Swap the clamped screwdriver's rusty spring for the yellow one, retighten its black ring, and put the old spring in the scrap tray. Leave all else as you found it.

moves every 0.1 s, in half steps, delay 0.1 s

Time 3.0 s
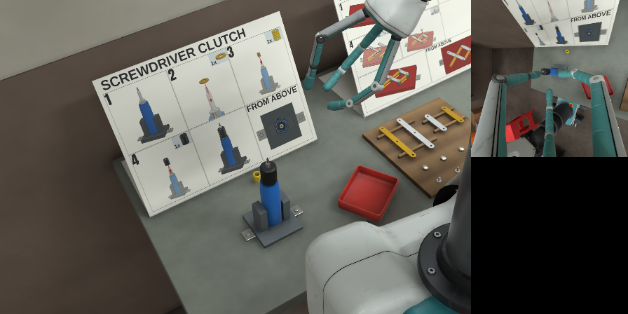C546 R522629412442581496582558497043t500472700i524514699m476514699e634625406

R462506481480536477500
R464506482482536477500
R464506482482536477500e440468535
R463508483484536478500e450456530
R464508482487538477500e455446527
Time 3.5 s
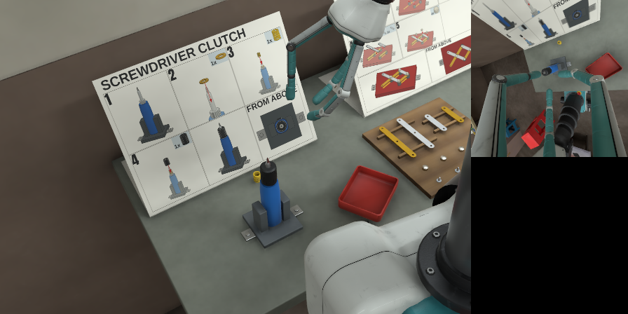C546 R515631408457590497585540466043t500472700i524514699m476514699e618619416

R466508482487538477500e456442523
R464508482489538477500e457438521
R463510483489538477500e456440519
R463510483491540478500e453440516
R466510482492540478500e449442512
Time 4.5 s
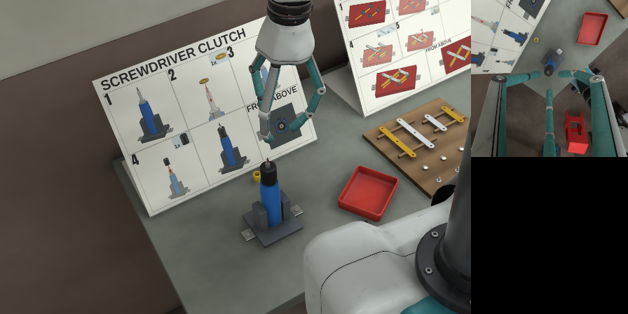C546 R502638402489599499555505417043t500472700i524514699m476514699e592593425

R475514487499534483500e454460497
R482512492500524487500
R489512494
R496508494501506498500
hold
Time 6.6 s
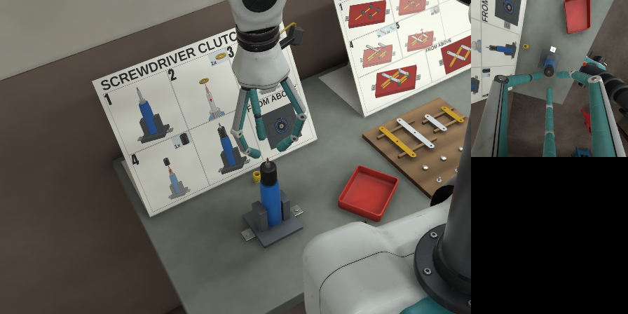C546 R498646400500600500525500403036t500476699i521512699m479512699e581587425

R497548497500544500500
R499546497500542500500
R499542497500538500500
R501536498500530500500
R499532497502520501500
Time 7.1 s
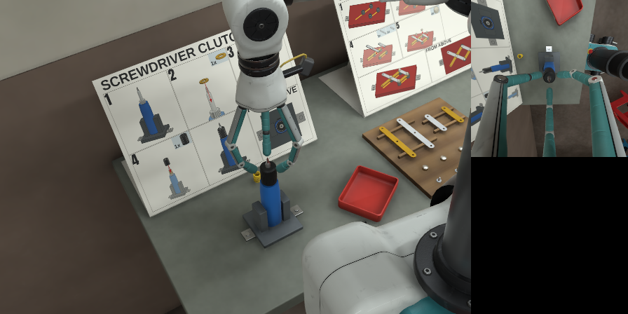C546 R497657400500600500492500400038t500475700i522513699m478513699e582592425

R499528497
R499518497
hold
hold
Rt500503500i498499500m502499500
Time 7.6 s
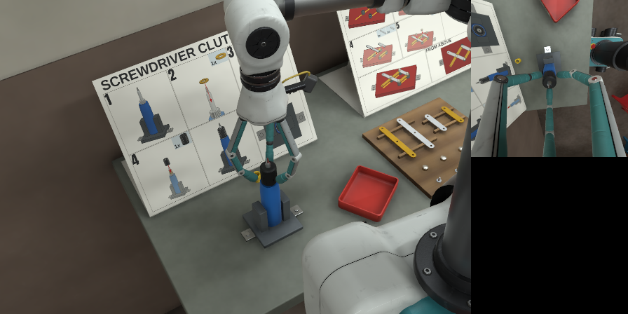C546 R497663400500600500484500401038t500475700i522513699m478513699e582595426

Rt500505500i496498500m504498500
Rt500505500i496498500m504498500
Rt500505500i496498500m504498500
Rt500501500i496497500m504497500
Ri496497500m504497500
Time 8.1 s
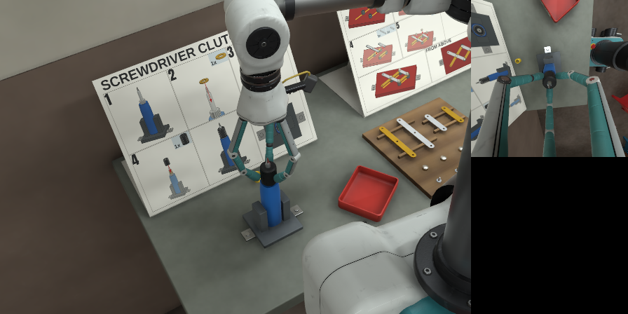C546 R497663400500600500484500401027t500480700i518511700m483510699e582595426

Ri501500500m504497500
Rt500506498i495497498m505498498
Rt500513496i485492495m513493495
Rt500515496i482490494m515492494
Rt500513496m515491494
Ri484489494
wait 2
R503498497501486498500
R505498497501472498500
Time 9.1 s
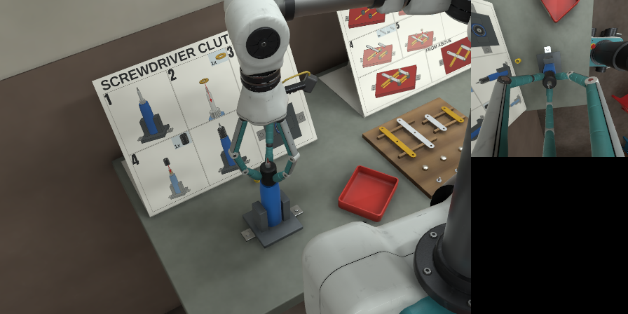C546 R497663400500600500484500401023t500481699i516510699m486508699e582595426

R507498498500464500500
R507498498500462500500t500514496i484487493m519492493
R506498500500462500500t500516495i484484492m523492491
R506498500501460498500t500518494i484482491m528492490
R504498499501460498500i484482492m528494490
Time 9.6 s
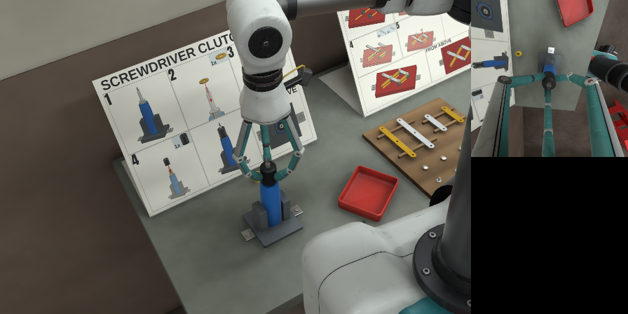C546 R498663400500600500511500401023t500482699i512512699m481506699e583595426

R504498499501460498500i486481492m529495490
R503498499500460500500i488479492m531497490
R503498499500460500500
R503496499501458498500i490477493m531499490
R501496498501456498500i490475493m532500490
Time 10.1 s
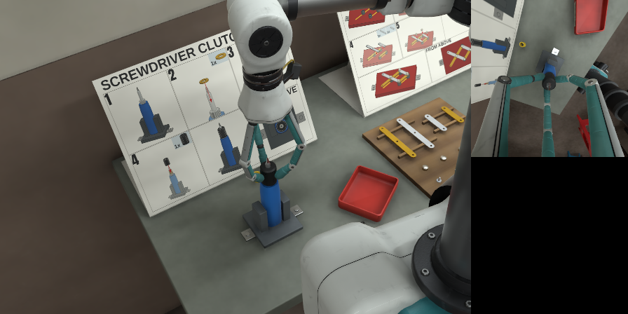C546 R498663401499600500540500408023t500482699i510513698m481504699e584596426

R499498497501454498500t499517494i491474492m533502489e500494500
R499498497500454500500
R499498496500454500500t499517495i491473492m533502490
R499498497501456498500t499517494i486477491m530497489
R503498499501468498500t499517494i477488491m517486492
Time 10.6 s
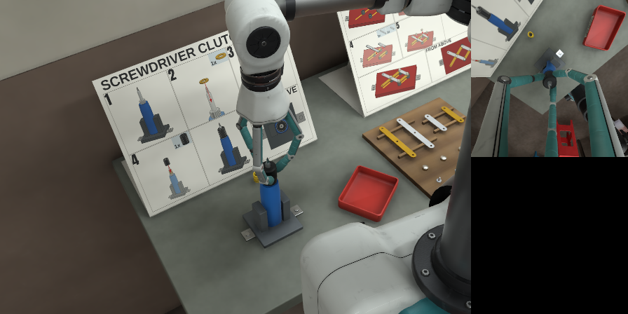C546 R497663400500600500569500427024t500482699i520501699m494516698e583596426

Rt499517495i473494491m510482494
Rt499517495i472495491m510481494
Ri473495491m511481493
Rm515482492
R500498500502494501500t500517495i477492492m516483492
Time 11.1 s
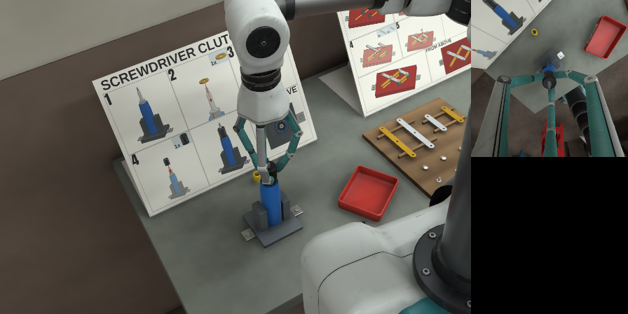C546 R498663400500600500576500435023t500481699i517506699m488512699e582596426

R499498497502458501500t500516495i480492493m516483492
R499498497500420500500t500515496i481493494m515484493
R499498497500392500500t500510497i488496496m509488495
R499498497500382500500i490496497m510489496
R497498495500380500500t500509498
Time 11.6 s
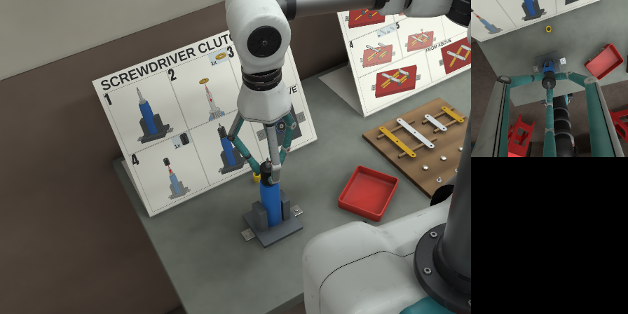C546 R498663400500600500598500479023t500481699i515509699m484509699e583596426

R497498495500378500500t500511497i490494496m514489495
R497498495501378498500t500512496i488493495m515488494
R499498496500378500500t500513496i486492495m516487494
R499498496500380500500e504500499
R499498496500380500500m515487494
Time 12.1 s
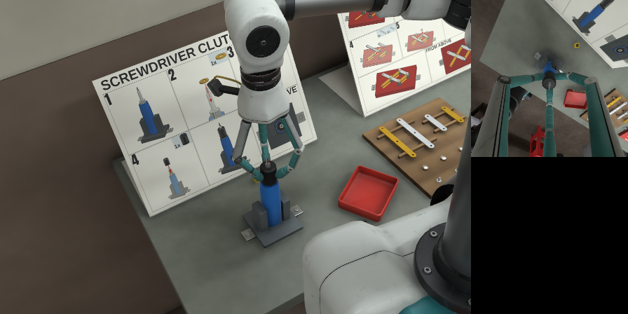C546 R498662401500600500574500567023t500481699i515509699m484509699e582598426

R499498496500378500500
R499498496500378500500
R501498496500378500500
R501498496500380500500
R501498496500380500500
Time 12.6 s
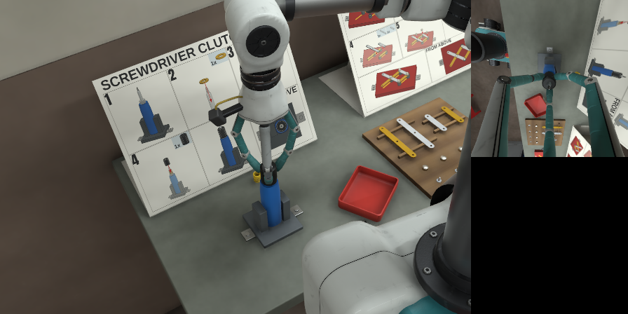C546 R497662400500600500490500599023t500481699i515509699m484509699e582598426

R501498496501380498500
R501498496501378498500
R501498496500378500500i487493495
R503498497500378500500e506500500
R503498499500386500500t500509498i491495497m511490496
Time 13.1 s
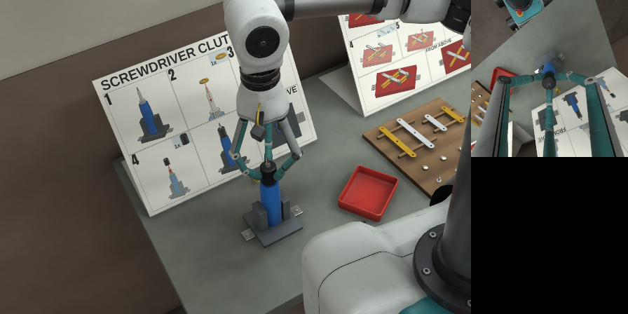C546 R497662400500600500413500550023t500482699i514509699m484509699e582600426

R501498498501422498500t500503499i497498499m504496499
R501498498501462498500t500499500i501500500m499500500
R501498498500488500500t500498500i501500500m499500500
Rt500498500i501500500m499501500
Rt500498500i502500500m498501500
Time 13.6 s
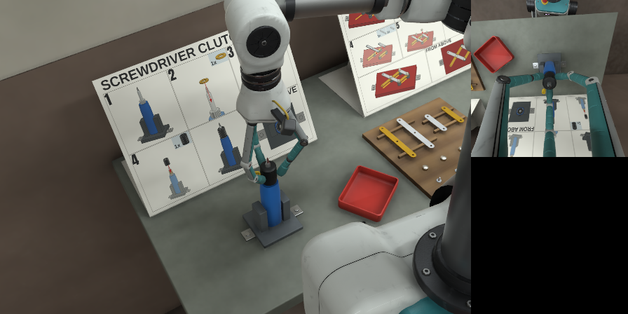C546 R498662400500600500400500508028t500480699i516511699m482511700e582599426

Rt500496500i505502500m496502500
Ri505502500
Ri503501500
Rt500499500
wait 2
R499498497500544500500
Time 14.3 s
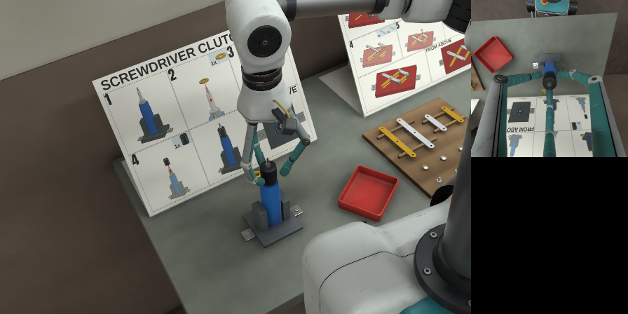C546 R498662400500600500400500508037t500475699i522513700m478513700e582600426

R499500497500588500500
R499500497500618500500
R499500497500626500500
R499498497500628500500
R499498497500628500500e504492499
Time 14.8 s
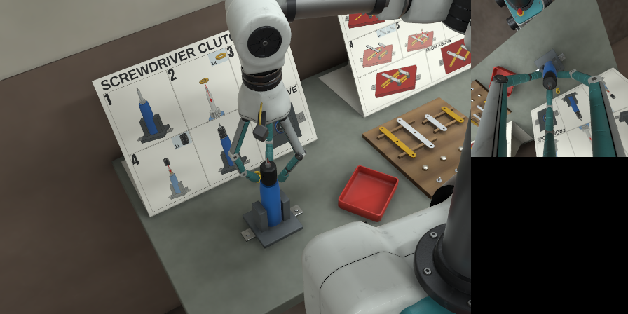C546 R498663400500600500424500565037t500475699i522513700m478513700e582600426

R499498497500628500500
R499498497500628500500
R499498497500628500500
R498498499500628500500
R499498497500626500500
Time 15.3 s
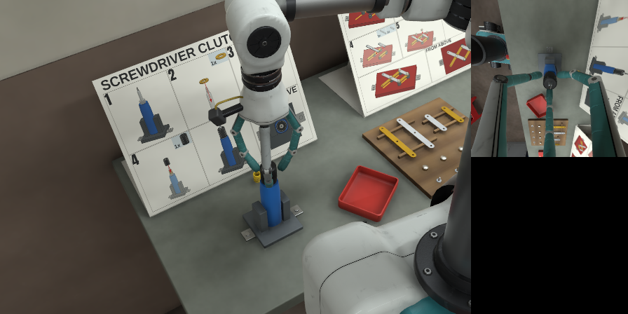C546 R498663400500600500513500599038t500475699i522513700m478513700e582598426

R499498497500626500500
R499498497502628501500
R499498497503628499500e502490501
R499498497501628498500
R499498497500628500500
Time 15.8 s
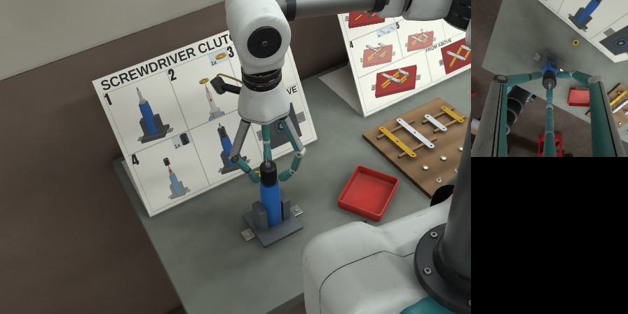C546 R498663400500600500590500543038t500475699i522513700m478513700e582598426

R499498497500628500500
R499498497500626500500
R499498497500626500500
R499498497500628500500
R499498497502628501500e504492499
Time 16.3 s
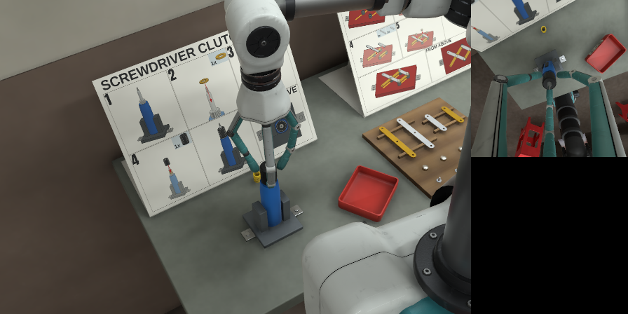C546 R498663400500600500585500448038t500475699i522513700m478513700e582597426

R499498497500628500500
R499498497500628500500
R499500497500628500500
R499500497500626500500
R499498496500626500500e503492499
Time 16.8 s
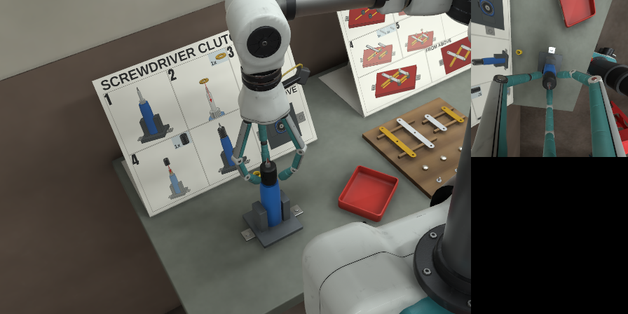C546 R498663400500600500502500400038t500475699i522513700m478513700e582595426

R499498496500628500500
R499498497500624500500t500502500i497498500m503498500
R498500499500600500500t500504500i496497500m505497500
R497498501500568500500t500504500i496497500m505497500
R498498499500536500500t500504500i496497500m505497500
